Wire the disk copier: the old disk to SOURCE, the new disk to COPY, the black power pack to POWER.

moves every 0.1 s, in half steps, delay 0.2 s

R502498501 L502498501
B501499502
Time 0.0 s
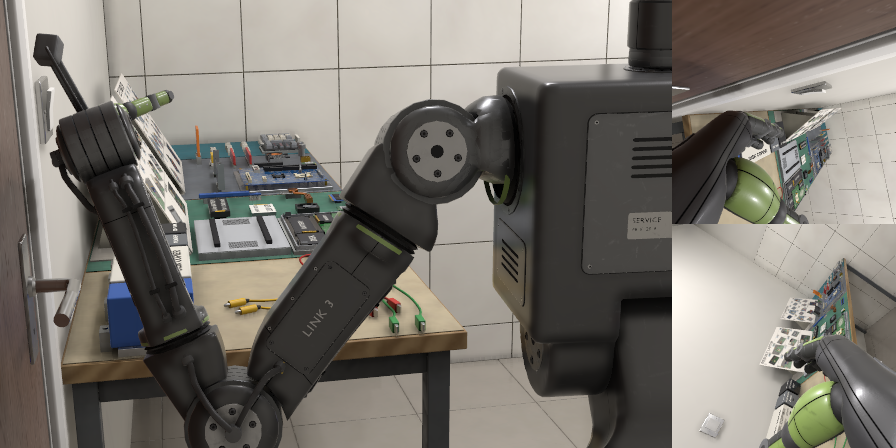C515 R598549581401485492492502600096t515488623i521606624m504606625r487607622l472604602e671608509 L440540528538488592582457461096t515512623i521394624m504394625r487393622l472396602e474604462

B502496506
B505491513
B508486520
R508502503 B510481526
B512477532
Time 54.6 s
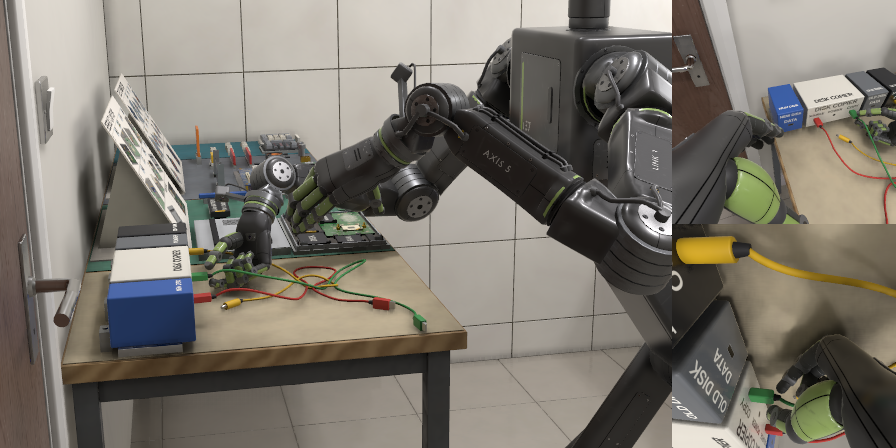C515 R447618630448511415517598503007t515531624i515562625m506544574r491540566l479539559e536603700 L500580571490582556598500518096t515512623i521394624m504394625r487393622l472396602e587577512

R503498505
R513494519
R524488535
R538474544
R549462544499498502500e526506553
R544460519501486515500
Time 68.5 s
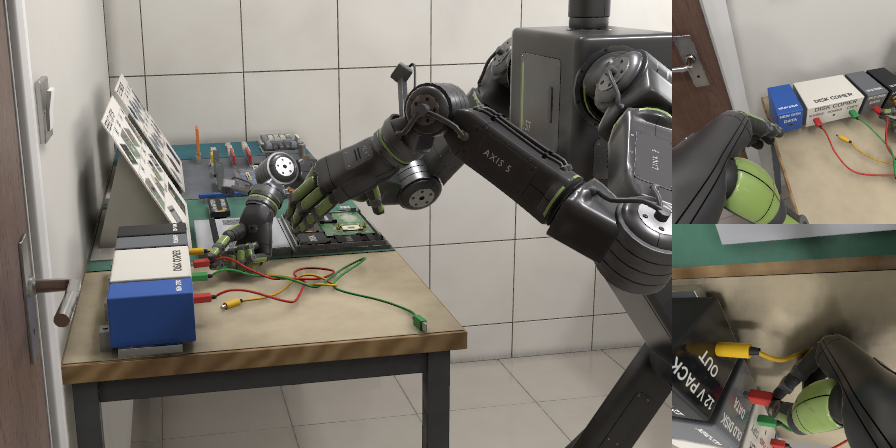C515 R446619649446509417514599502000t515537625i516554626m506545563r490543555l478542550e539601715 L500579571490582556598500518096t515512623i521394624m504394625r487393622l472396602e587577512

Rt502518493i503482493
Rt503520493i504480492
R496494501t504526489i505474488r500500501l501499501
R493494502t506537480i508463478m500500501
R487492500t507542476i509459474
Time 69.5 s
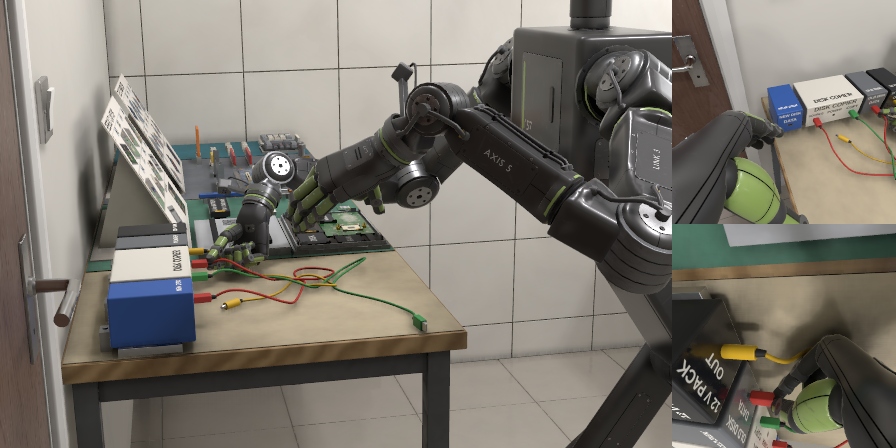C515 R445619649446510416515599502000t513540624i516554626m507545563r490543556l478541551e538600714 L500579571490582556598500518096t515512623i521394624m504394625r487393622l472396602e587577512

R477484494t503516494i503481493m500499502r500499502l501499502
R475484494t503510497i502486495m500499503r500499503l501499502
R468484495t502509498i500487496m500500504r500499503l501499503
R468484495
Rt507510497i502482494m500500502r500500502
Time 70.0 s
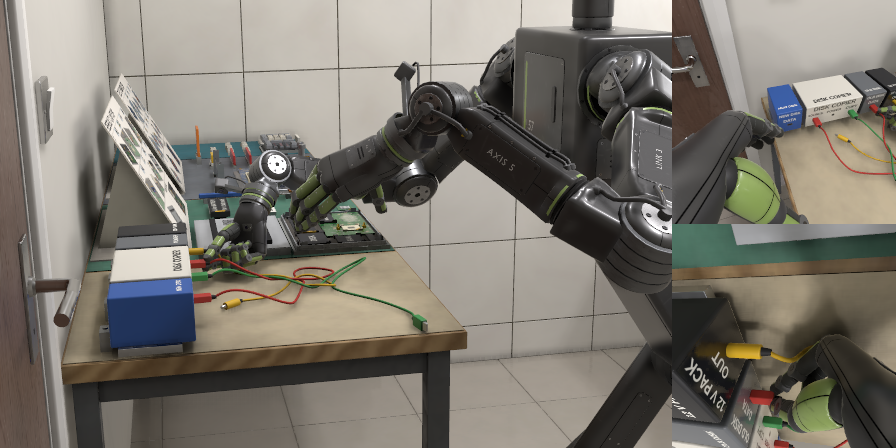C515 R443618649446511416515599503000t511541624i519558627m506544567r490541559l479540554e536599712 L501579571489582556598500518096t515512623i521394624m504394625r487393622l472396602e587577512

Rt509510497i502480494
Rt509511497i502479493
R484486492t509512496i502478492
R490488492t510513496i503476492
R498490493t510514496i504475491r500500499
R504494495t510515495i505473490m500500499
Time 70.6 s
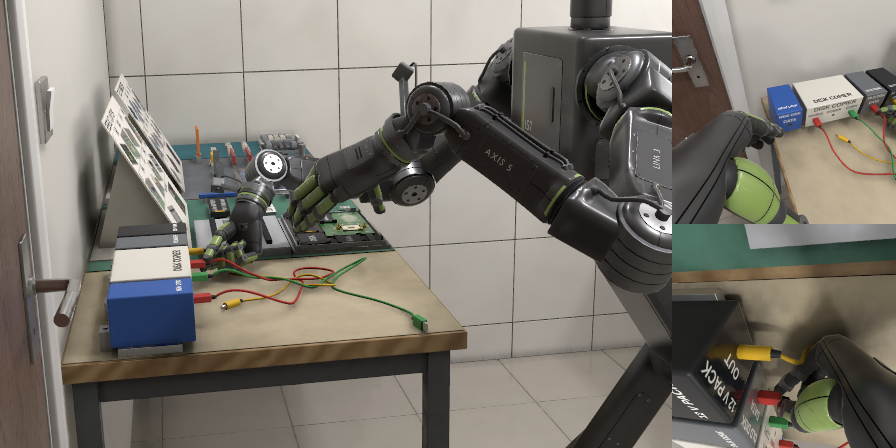C515 R442618649446510416515599502000t506543623i515560627m506544569r490541562l479540556e535598712 L500579571490582556598500518096t515512623i521394624m504394625r487393622l472396602e586577512

R506494496
R503492497t507519493i500473489l500500499
hold
Rt509521492i505471488m500500499r500500499
Rt509522491i504470487
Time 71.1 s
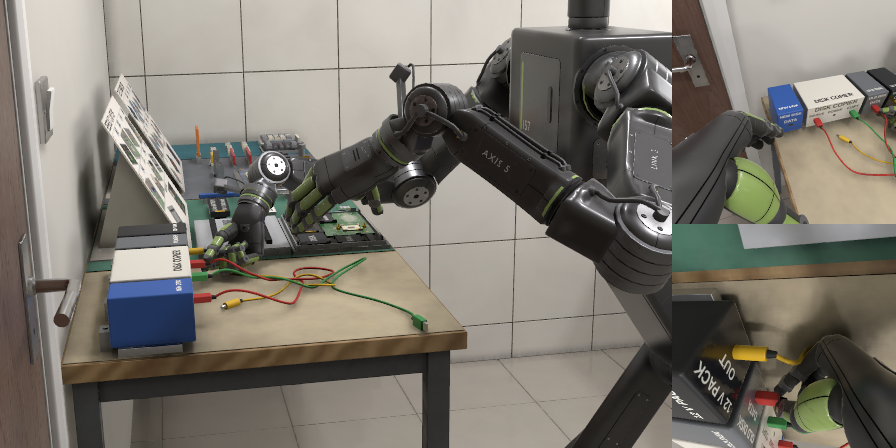C515 R442618649445509417514599502000t508542624i516558627m506544568r490541561l479540555e537599713 L500580571490582556598500518096t515512623i521394624m504394625r487393622l472396602e587577512

R504496499500500500500t509523490i505468486
hold
Rt509525489i506467485m500500499r500501499l500501499
Rt509526488i506466484
Rt509527488i506465484
R504496499t509521491i505471487m500500501r500499501l501500501
Rt508506498i502487495m500500504r500498503l500500502
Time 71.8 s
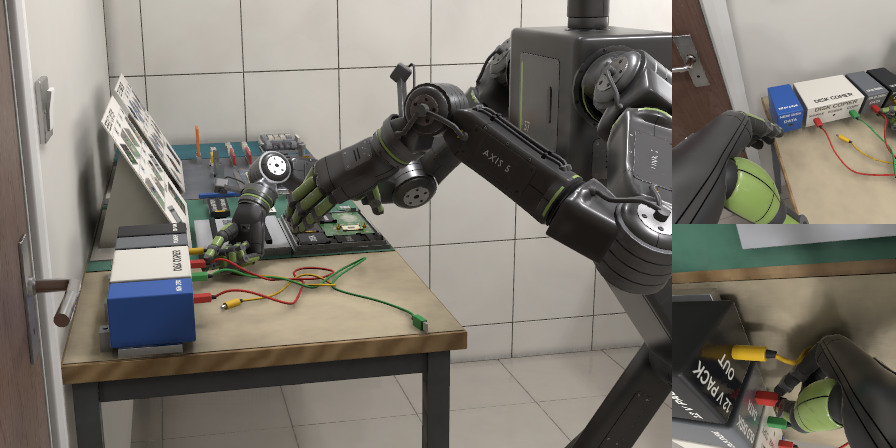C515 R443618649445509417514599502000t508542624i516558627m507544567r490542559l478541554e537600713 L500580571490582556598500518096t515512623i521394624m504394625r487393622l472396602e587577512

Rt507493500i499502498m500500506r500499503l501498504
Rt507491501i499504498m500500506
Rt506491501r500500502l501499503
Ri499502499r500500502l500500502
Rt500499500r500500502
Rr500500502
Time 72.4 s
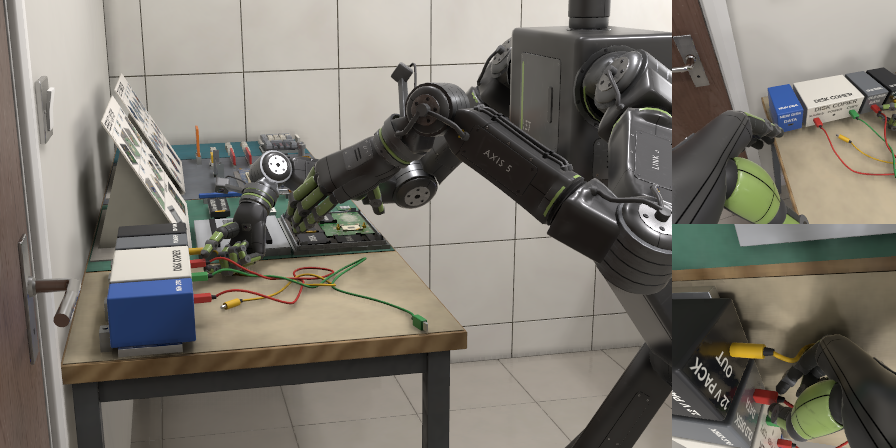C515 R443618649445509417514599502004t515533624i516561625m507544574r490541563l479539558e537600713 L500579571490582556598500518096t515512623i521394624m504394625r487393622l472396602e587577512

Ri500500501
R503498503
R510494514499500502500
R521488526
R538478538
R551464543
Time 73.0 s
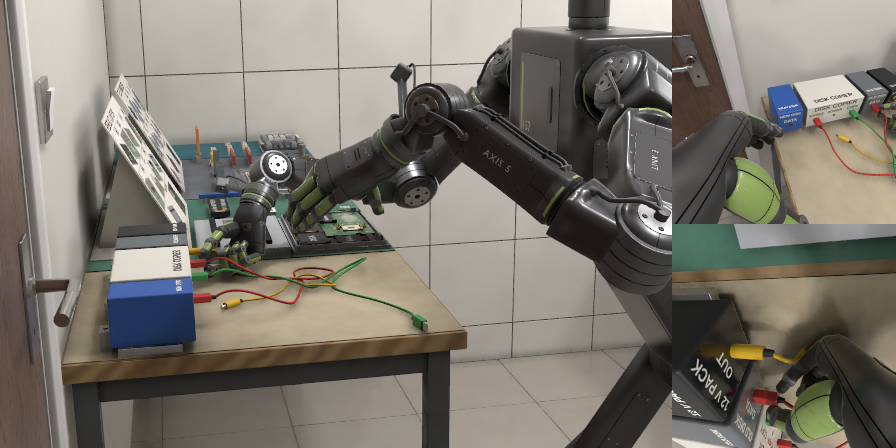C515 R444618650445509417513599502006t515532624i515562626m507544574r490540566l479539559e538600714 L500580571490582556598500518096t515512623i521394624m504394625r487393622l472396602e587577512

R552464520505490510500
R549470485514478522500
R541478459520470528500
R536486449524466529500
R535492446523466531500
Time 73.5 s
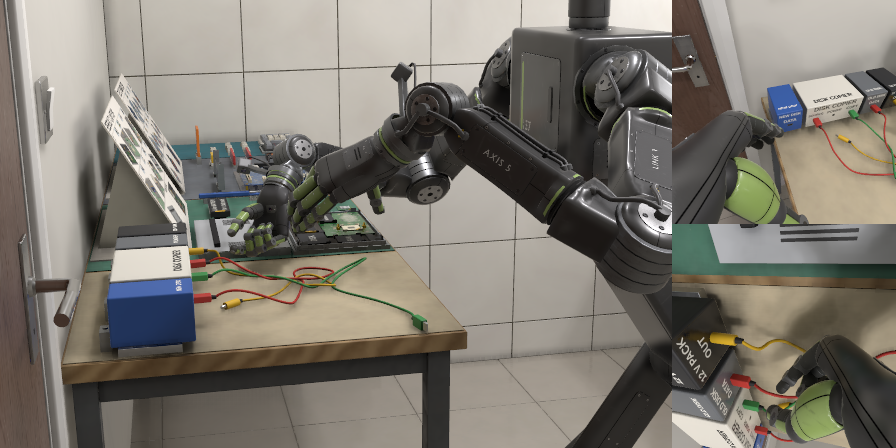C515 R456611655451509413506600507006t515532624i515562626m507544574r490540566l479539559e545600724 L500579571490582556598500518096t515512623i521394624m504394625r487393622l472396602e587577512

R538494450523466531500
R542496451521466530500
R544496451521466530500
R543498453519464532500
R545500454519464532500
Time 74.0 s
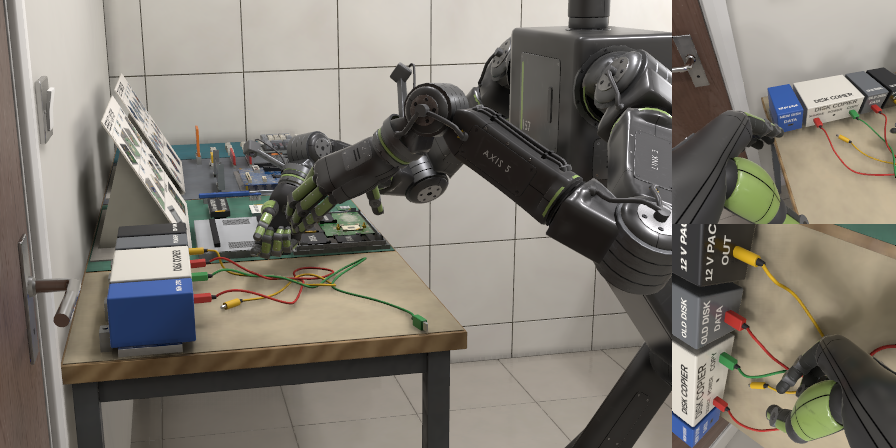C515 R466609641476519405473593526006t515532624i515562626m507544574r490540566l479539559e544600723 L500580571490582556598500518096t515512623i521394624m504394625r487393622l472396602e587577512

R547502455517466531500
R549502455517466531500
R549502460517464531500
R553500461516464533500e492494499
R555500463516464533500
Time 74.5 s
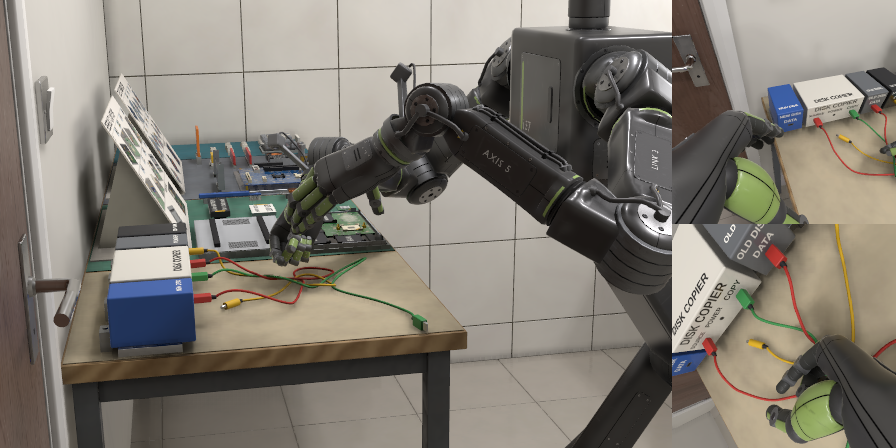C515 R479611628499533406440575526006t515532624i515562626m507544574r490540566l479539559e543600722 L500580571490582556598500518096t515512623i521394624m504394625r487393622l472396602e587577512

R555502463514464532500
R556502464514464532500
R558502467513464532500
R557502469513464532500
R558502471512464534500
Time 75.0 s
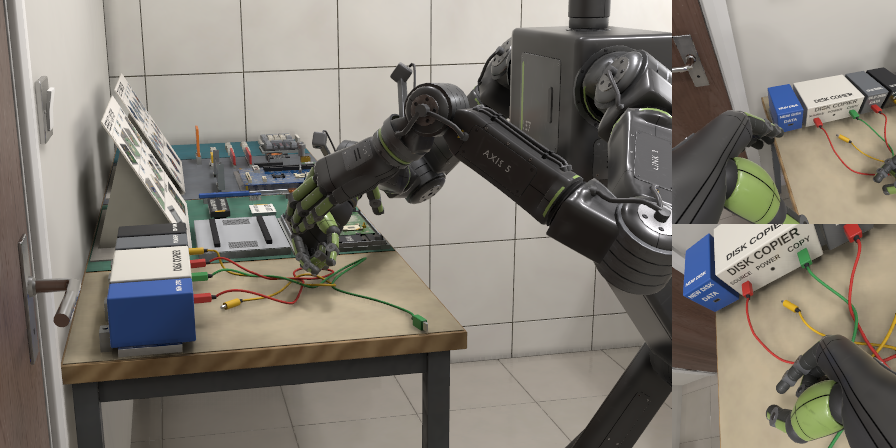C515 R494613618518550415414549511006t515532624i515562626m507544574r490540566l479539559e541599721 L500580571490582556598500518096t515512623i521394624m504394625r487393622l472396602e587577512

R561504474510464533500
R561506474510464533500
R558508477508466532500
R557508481506468532500
R549508487506472525500
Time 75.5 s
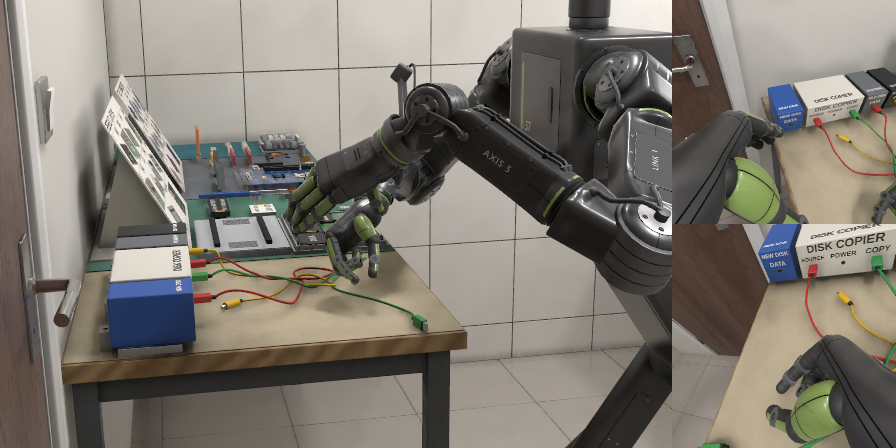C515 R510615610527565429404522484006t515532624i515562626m507544574r490540566l479539559e541600720 L500580571490582556598500518096t515512623i521394624m504394625r487393622l472396602e587577512

R540506488506478521500e494496498
R528502491503484516500
R521500494502488511500
R513500500
R506500502499498502500
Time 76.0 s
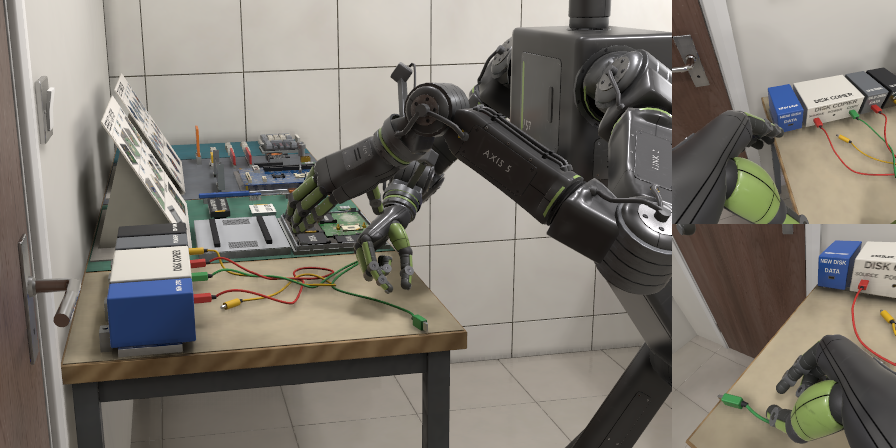C515 R521618606526575440408502462006t515532624i515562626m507544574r490540566l479539559e541600719 L500580571490582556598500518096t515512623i521394624m504394625r487393622l472396602e587577512

hold
hold
hold
hold
R505502485500502500500
R511510468500504500500
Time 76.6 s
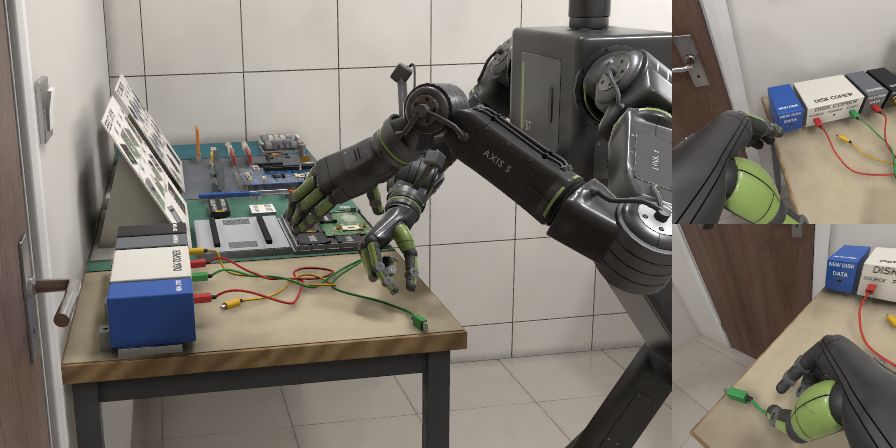C515 R523618606526576441409499459006t515532624i515562626m507544574r490540566l479539559e541600719 L500580571490582556598500518096t515512623i521394624m504394625r487393622l472396602e587577512

R516516459501504498500
R513520460
R511526472502502501500
R508526484
R507520492
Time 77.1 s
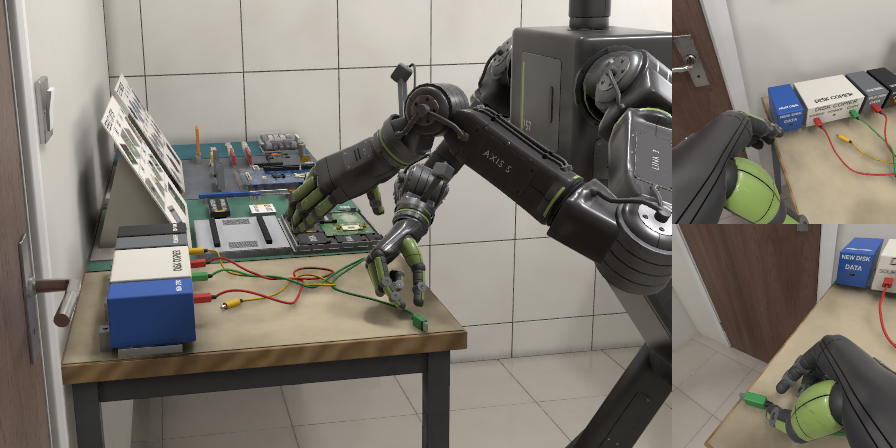C515 R525622597525576441408500461006t515532624i515562626m507544574r490540566l479539559e542605710 L500580571490582556598500518096t515512623i521394624m504394625r487393622l472396602e587577512

R506514496
R503506497
hold
Rt499500500
hold
Rt499505500i500494500
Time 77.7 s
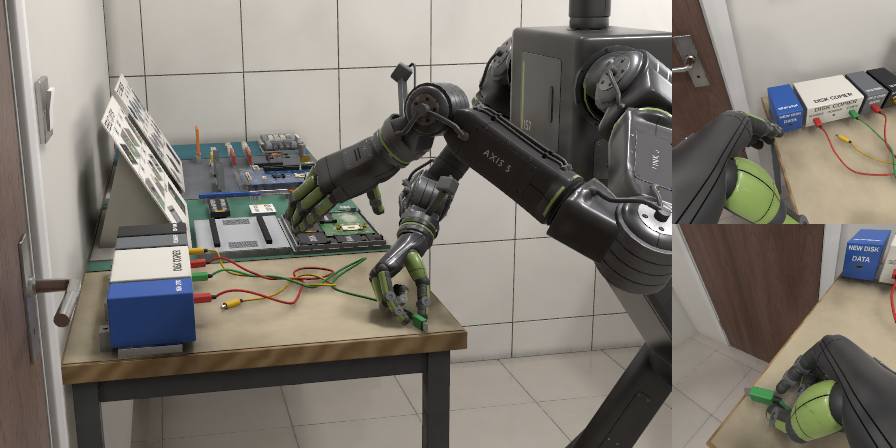C515 R526627595525577441408500462005t516532624i516561626m507544574r490540566l479539559e544607707 L500580571490582556598500518096t515512623i521394624m504394625r487393622l472396602e587577512

hold
Rt499506500i501493500
Rt499506499i501493499
Rt499502499i500497499
Rt500510497i502489497m500500499r500500499l500500499
Rt501518494i503483493m500500497r500500497l500500497
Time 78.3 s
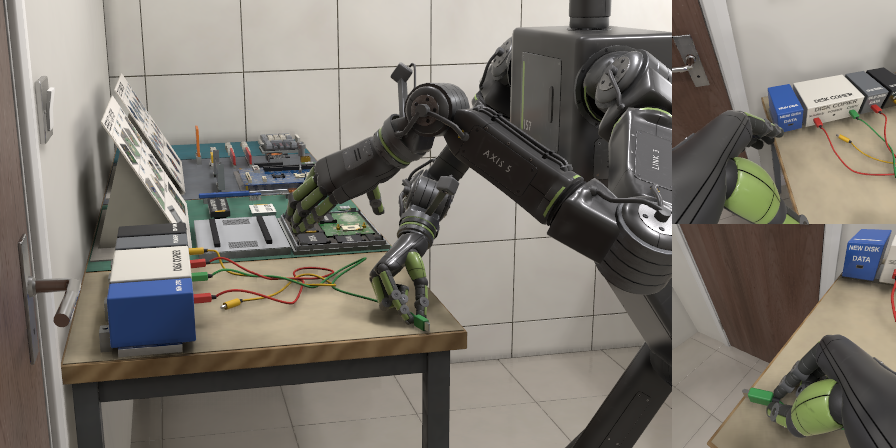C515 R526626595525577441408500462000t516535625i516555626m507544574r490540566l479539559e544607707 L500580571490582556598500518096t515512623i521394624m504394625r487393622l472396602e587577512

Rt501523491i504478490l501500497
Rm500500497r500500497
Rm500500497r500500497l501501498
Rm500500497l501501498
Rm500500497r500500497l500500498
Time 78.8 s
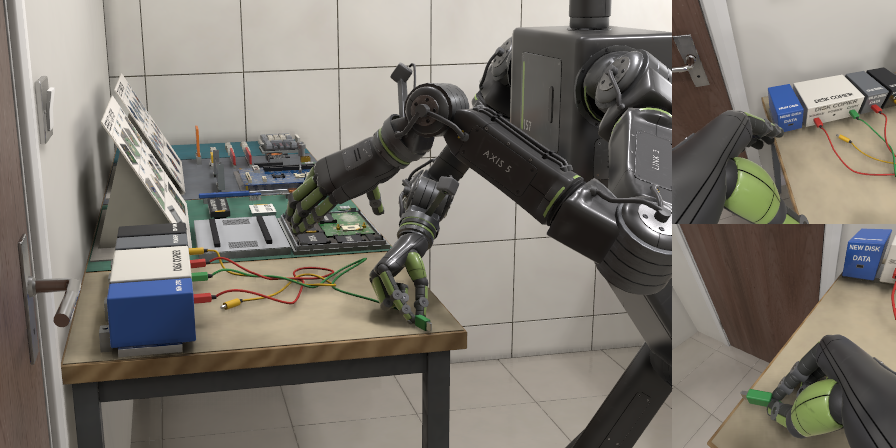C515 R526627594525577441408500462000t516536625i517552625m507544571r490540562l479539556e544607707 L500580571490582556598500518096t515512623i521394624m504394625r487393622l472396602e587577512

Rt501522492m500500497l500500498
Rm500500497r500501497l500500498
hold
Ri503480491m500500497l500501498
Rm500501498r499501498
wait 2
R499496502
R499492502
R501484503t501519493i503482492m500500499r500501500l500501500
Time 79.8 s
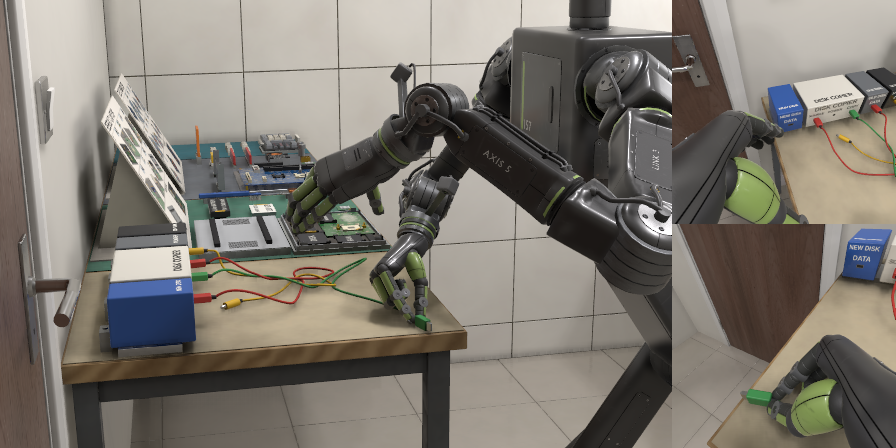C515 R526627594525577441408500462000t516537625i517552626m507545563r490542556l478541551e544607707 L500580571490582556598500518096t515512623i521394624m504394625r487393622l472396602e587577512

R503476503t500513496i501488496e487492500
R501472503t500511497i502490497
R501474503
R501482503t501512496i502489496
Rt501513496
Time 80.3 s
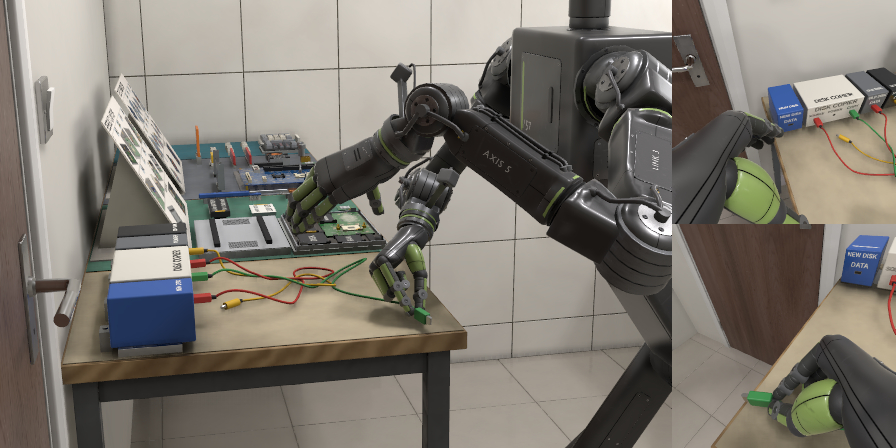C515 R526623595525577441408500462000t515536625i516553626m507545563r490543556l478542551e542606707 L500580571490582556598500518096t515512623i521394624m504394625r487393622l472396602e587577512

hold
hold
R493492502496506494500
R485488501494512487500
R475482500490518480500
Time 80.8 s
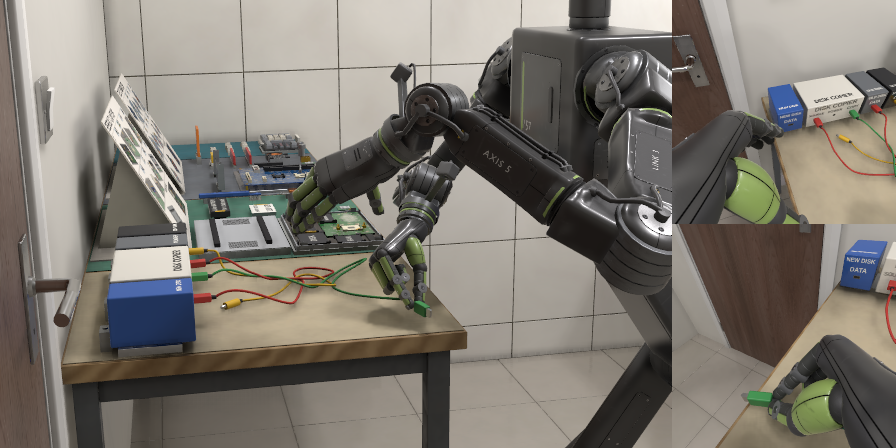C515 R526621595525577441408500462000t515537625i517553626m507545562r490543556l478542551e542606706 L500580571490582556598500518096t515512623i521394624m504394625r487393622l472396602e587577512

R468478500487522475500
R462476500487528468500
R458476500486532466500
R456478500484532465500
R456486500483532463500e504508480
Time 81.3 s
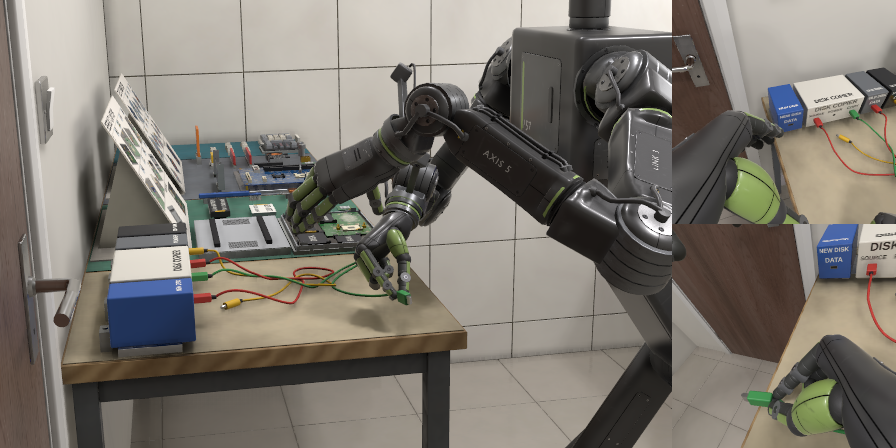C515 R519616594527566430404516478000t515537625i517553626m507545562r490543556l478542551e543607704 L500580571490582556598500518096t515512623i521394624m504394625r487393622l472396602e587577512

R456488498483534463500e505508479
R456490498484534465500
R458492499484532465500
R458494499484532465500
R459496497484534465500e494498481
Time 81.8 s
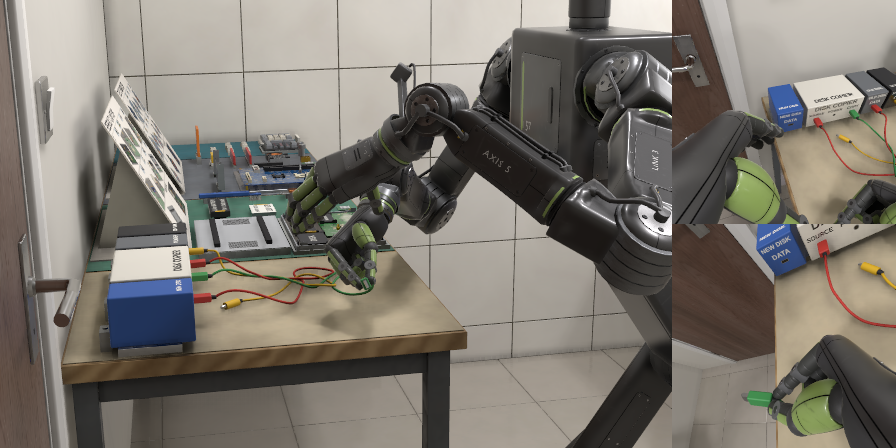C515 R507611592522545413412547502000t515537625i517553626m507545562r490543556l478542551e545609699 L500580571490582556598500518096t515512623i521394624m504394625r487393622l472396602e587577512

R461496497485534463500e477484494
R458496499485532463500e477484494
R458496499482532465500e489494482
R459496497482532465500
R461496495485534463500
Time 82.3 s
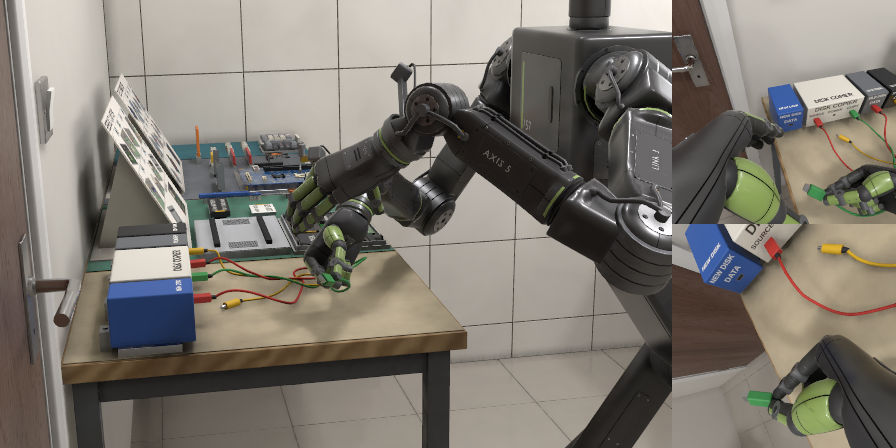C515 R494610591505527404435575517000t515537625i517553626m507545562r490543556l478542551e543608694 L500580571490582556598500518096t515512623i521394624m504394625r487393622l472396602e587577512

R461500495485534463500
R461502495484532465500
R460504495482532465500
R460506495483534463500
R461510495485534463500
